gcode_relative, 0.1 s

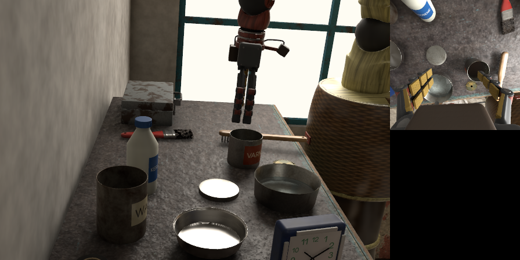R 512 394 184, 3 -1 -100, -11 -99 1, 118. Camera 700 1503 561, -6 -93 -36, -100 4 7

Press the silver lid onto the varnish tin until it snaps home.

G91 G1 X2.2 Y20.7 Z-18.3 A0.0 B-4.0 C6.2 S118.0
